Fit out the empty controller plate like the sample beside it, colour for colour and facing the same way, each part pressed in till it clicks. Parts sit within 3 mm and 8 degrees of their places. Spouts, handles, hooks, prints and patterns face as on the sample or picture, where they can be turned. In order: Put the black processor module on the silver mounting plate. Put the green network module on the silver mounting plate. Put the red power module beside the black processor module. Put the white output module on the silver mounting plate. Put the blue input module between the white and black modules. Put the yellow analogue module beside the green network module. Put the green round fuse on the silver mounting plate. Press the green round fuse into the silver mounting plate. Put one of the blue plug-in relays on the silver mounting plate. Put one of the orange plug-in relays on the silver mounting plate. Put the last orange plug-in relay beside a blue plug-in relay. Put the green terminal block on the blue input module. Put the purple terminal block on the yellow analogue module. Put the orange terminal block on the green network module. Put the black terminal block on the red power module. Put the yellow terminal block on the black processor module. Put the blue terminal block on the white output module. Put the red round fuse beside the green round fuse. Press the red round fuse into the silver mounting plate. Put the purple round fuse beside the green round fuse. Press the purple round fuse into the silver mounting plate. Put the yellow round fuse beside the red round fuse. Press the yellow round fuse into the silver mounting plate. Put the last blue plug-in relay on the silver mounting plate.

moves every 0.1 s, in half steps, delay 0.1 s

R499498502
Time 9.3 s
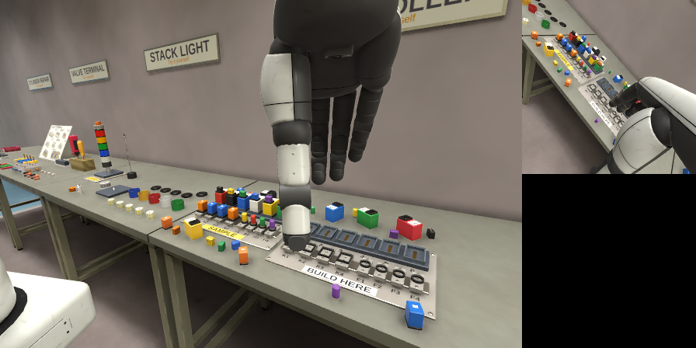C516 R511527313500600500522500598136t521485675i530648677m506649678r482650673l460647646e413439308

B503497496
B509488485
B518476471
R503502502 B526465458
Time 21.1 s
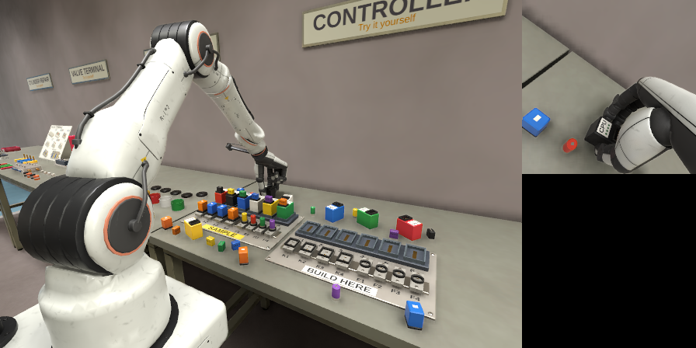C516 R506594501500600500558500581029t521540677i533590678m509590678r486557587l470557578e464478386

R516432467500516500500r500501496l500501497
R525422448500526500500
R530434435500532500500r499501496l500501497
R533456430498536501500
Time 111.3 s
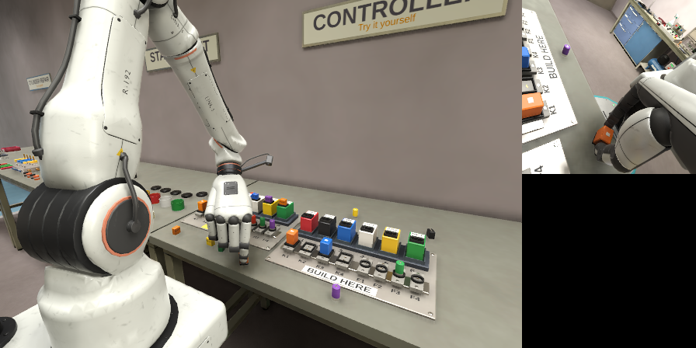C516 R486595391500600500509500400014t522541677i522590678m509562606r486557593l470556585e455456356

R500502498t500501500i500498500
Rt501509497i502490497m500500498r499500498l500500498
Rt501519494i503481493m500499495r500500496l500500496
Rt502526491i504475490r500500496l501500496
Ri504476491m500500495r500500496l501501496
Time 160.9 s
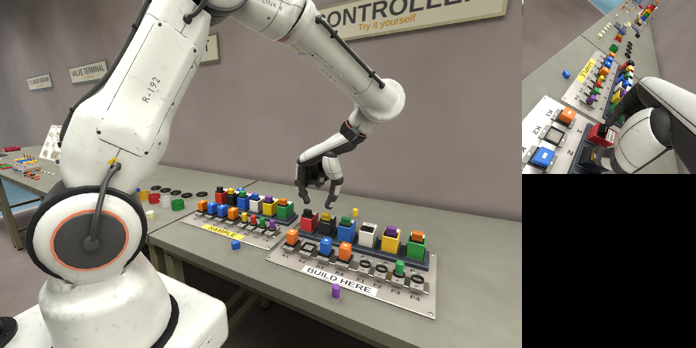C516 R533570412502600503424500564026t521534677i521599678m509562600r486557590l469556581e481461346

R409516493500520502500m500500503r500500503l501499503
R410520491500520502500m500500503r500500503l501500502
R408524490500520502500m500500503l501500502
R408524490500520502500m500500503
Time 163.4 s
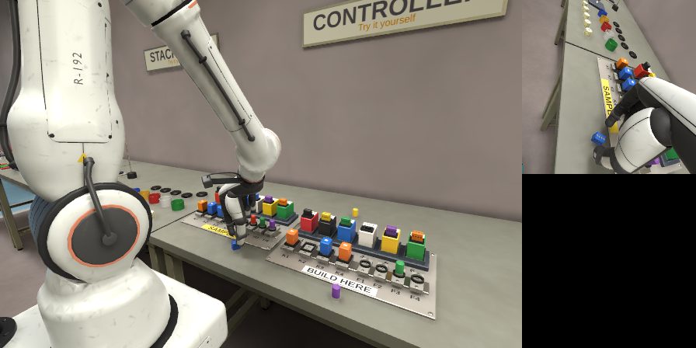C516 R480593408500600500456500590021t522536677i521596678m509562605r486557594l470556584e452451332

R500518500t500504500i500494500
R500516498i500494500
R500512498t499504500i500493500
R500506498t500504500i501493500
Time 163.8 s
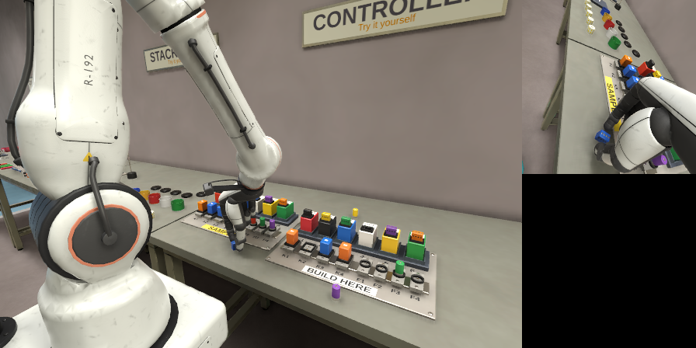C516 R480596408500600500455500589013t522541677i522589679m509562605r486557594l470556584e455451335

R500502500t500504500i501493500
Rt500504500i501493500
Rt500504500i501493500
Rt500505500i501493500
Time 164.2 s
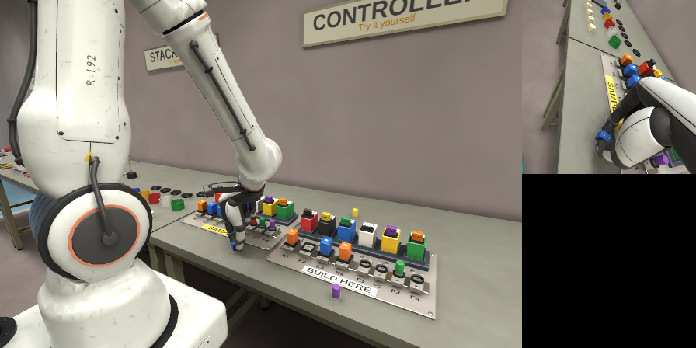C516 R480597408500600500455500589003t522546677i523580679m509562605r486557594l470556584e456451336

Rt500503499i500496498
Rt500509497i501490496m500500497r500500497l500500498
Rt501515495i502485494m500499495r500500496l501500496
Rt502517495i503484494r500500496l501501496
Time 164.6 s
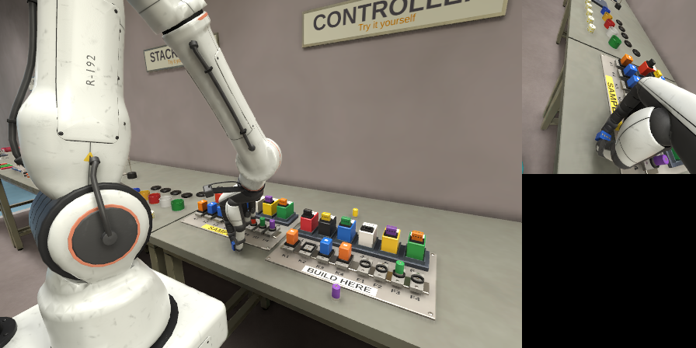C516 R480597408500600500455500589002t521547676i523578679m509562604r486557592l470556583e456451336

R502496499i503483494m500500495r500500496l501501496
R511482496500504500500m500500495r500500496l501501497
R526464496500510500500m500500496r500500496l500501497
R555452495500518500500m500500496r500501496l500501497
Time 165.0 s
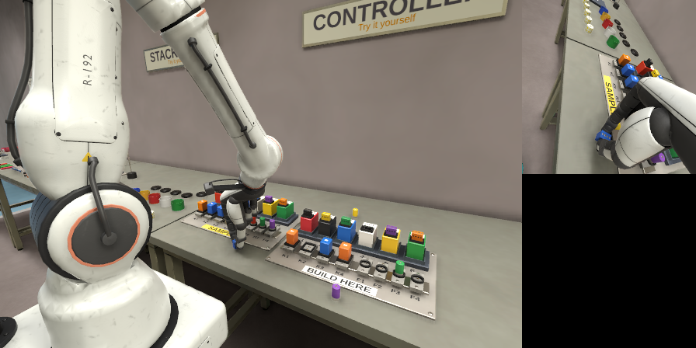C516 R481594408500600501457500590001t521548676i523578679m509561597r486557587l470557578e455451334

R580450492500526500500m500500496r499501496l500501497
R591450489500532500500m500500496r499501496l500501497
R595450488500534500500m500501496r500501497l500501497
R597456488500534500500
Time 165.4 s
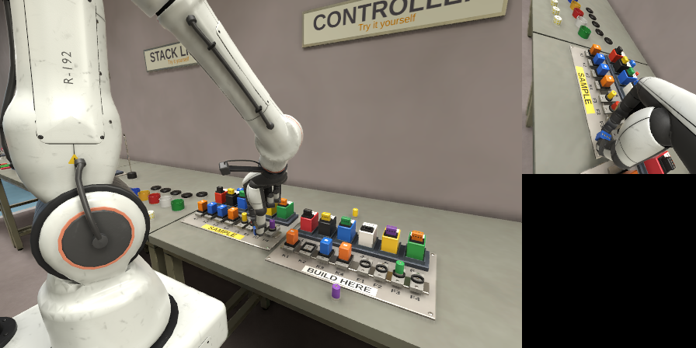C516 R501582405500600502479498598001t521548676i523577679m509562591r486558582l469559573e451450329

R599466489499534498500m500502498r500502498l500501499
R602474487499536498500
R604478488500538498500
R604482488500538498500m500500499r499502499
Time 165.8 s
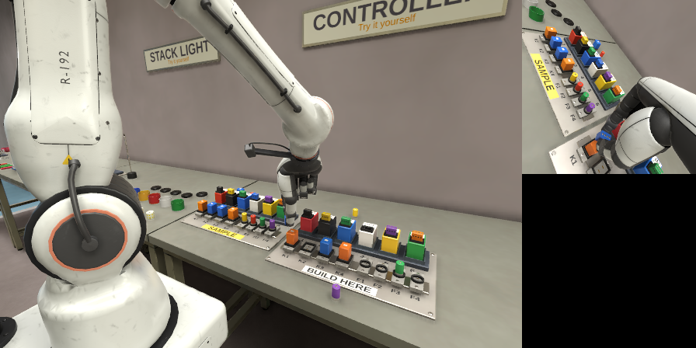C516 R523576403500600502506498600002t521548676i523577679m509564590r486560580l469560572e454451329

R604482488499536498500
R606482488499536496500
R603484490499536496500
R604488488501538496500
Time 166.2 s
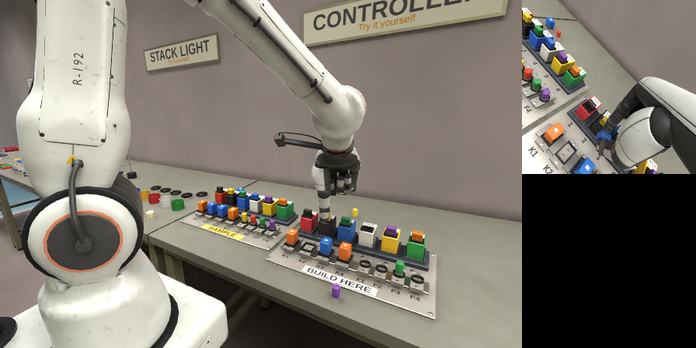C516 R545572400500600501533499594002t521548676i523577679m509564589r485561579l469560572e461452332

R601496489501536496500
R585510489499532496500
R565524493499524496500
R544526496501516496500
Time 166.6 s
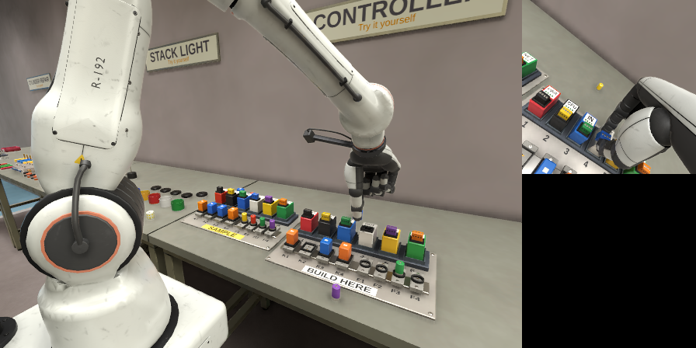C516 R562573398500600501552499585002t521548676i523577679m509564589r485561579l469560572e468454334

R525522498501510496500
R511512498
hold
hold
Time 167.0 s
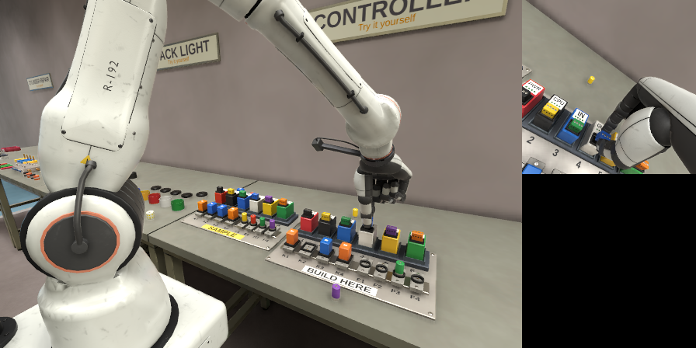C516 R568578398502600502557498582002t521548676i523577679m509564589r485561579l469560572e473455336

R498498500
hold
hold
R498498500t503517495
hold
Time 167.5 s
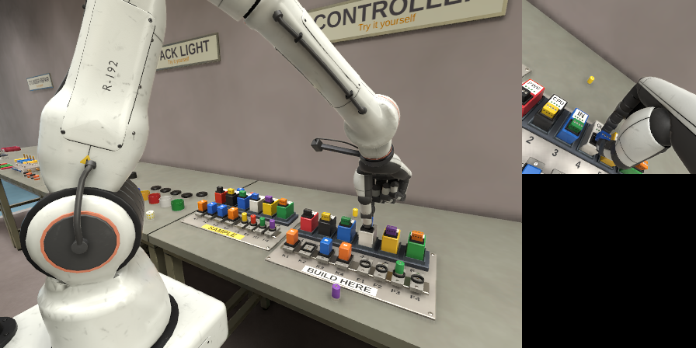C516 R568577398502600502557497582002t521548676i523577679m509564589r485561579l469560572e473455336

hold
hold
R498502500500502500500
R499506498500504500500
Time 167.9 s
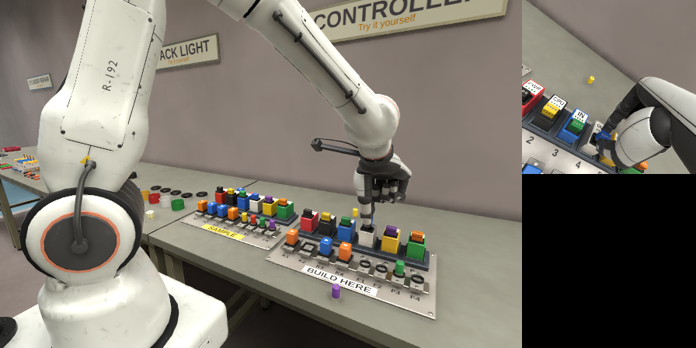C516 R568578398502600502558497582002t522548676i523577679m509564589r485561579l469560572e473455336

R496512499502504500500
R498514500
R499512498
R498508500
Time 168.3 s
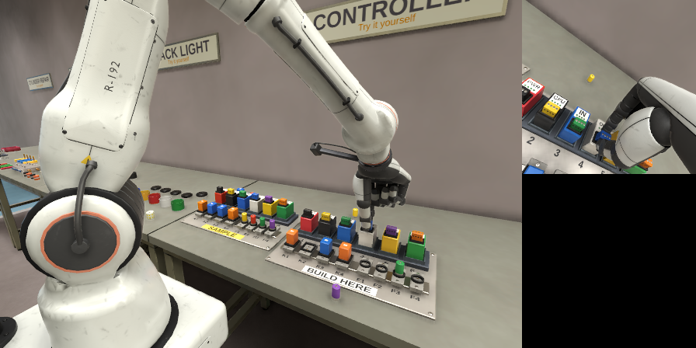C516 R567580398502600502559497581002t521548676i523577679m509564589r485561579l469560572e474456336

R498504500
hold
hold
R498508500t504523492i504476490
R496514499t504525491i504474489
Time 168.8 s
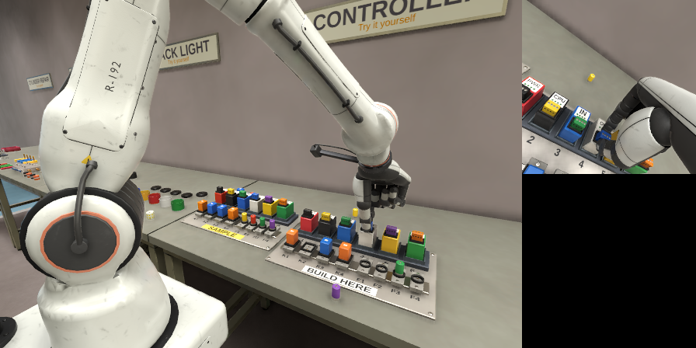C516 R567581398502600503559497581001t521548676i523577679m509564589r485561579l469560572e474456336

R496522499t504526491
R494528499
R494528499t503525492i505474489
hold
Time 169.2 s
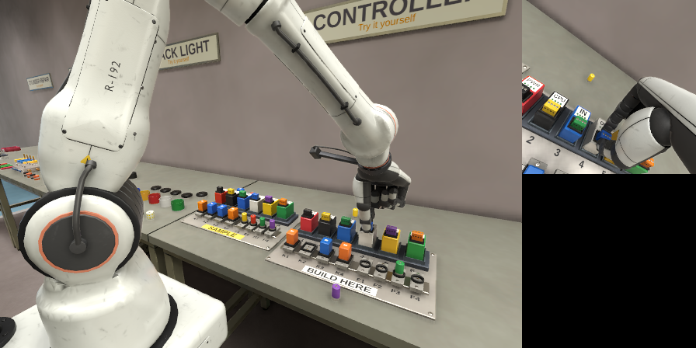C516 R567581398503600503559496580001t521548676i523577678m509564589r485561579l469560572e475456336

hold
R494518499t501513496i502486495
R494510499t501500500i500499500
R494504499t500499500i500501500
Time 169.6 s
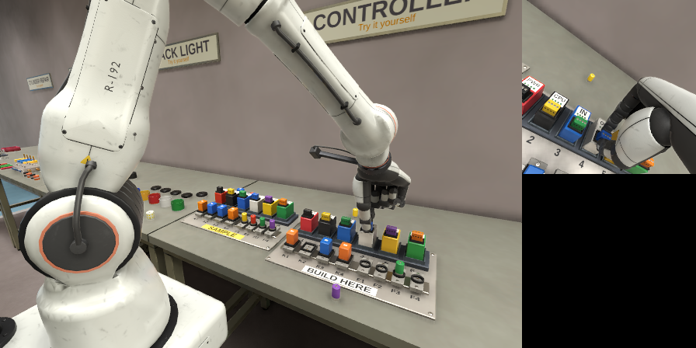C516 R567581398503600503559496581002t521548676i523578679m509564589r485561579l469560572e474456336

R496500499t500498500i500501500
Rt500498500i500501499
R496496499t501497500i500502499
R493476502t500492500i498512499m500499506r500497504l501497503
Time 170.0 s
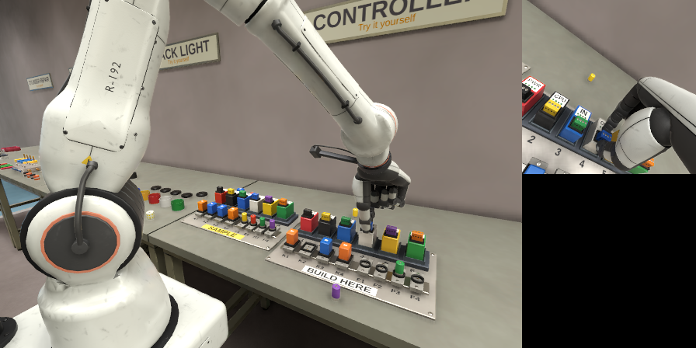C516 R567581398502600502559497581006t521545676i523581678m509564589r485561579l469560572e474456336

R488456514500498500500t500487501i498520499r500496505l500498504
R470458538498494500500t500488501m500498511r500497509l501497508
R450474564498490500500t501494500i500508500m499500506r500499507l500499505
R438488580500488500500t500499500i500500501m499502505r500500506l501500503
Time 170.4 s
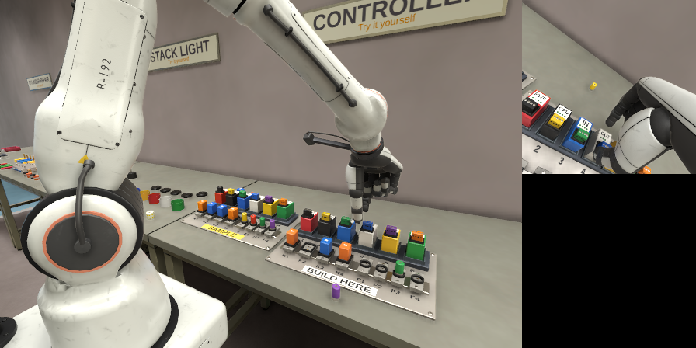C516 R562574404502600502557497582027t521532677i521600677m509562599r486557588l469556579e469454335

R437494584500486500500t500502500m500500503l501500502
R434498585500486502500m500500503r500500503l501500502
R434498587501488502500t500501500m500500503r500500503l500500502
R434498585502488500500m500500503r500500502l500500502
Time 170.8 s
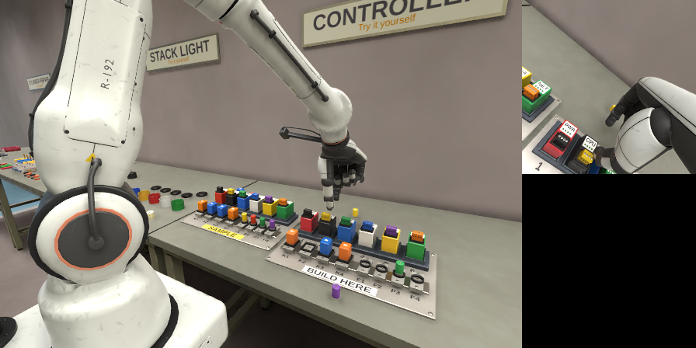C516 R547573424502600501548498588026t521534677i521600678m509562603r486557593l469556582e465454340

R435498583502486500500
R435498583501486502500l501499502
R435498583501488502500
R435500583502488500500
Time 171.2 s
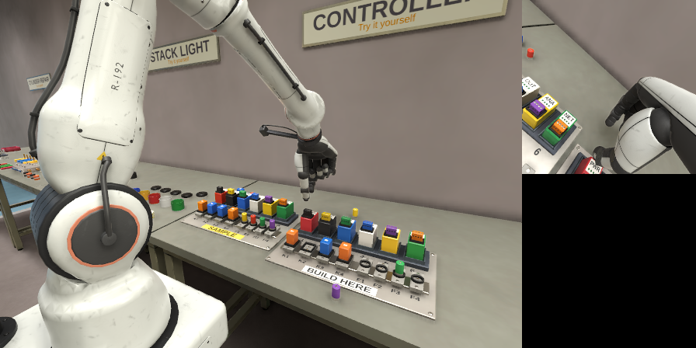C516 R533573443501600500539499592026t521534677i521600678m509562605r486557594l470555585e465455346

R434498585502486500500
R437502584501486502500
R436506586501488502500
R434512585502488500500
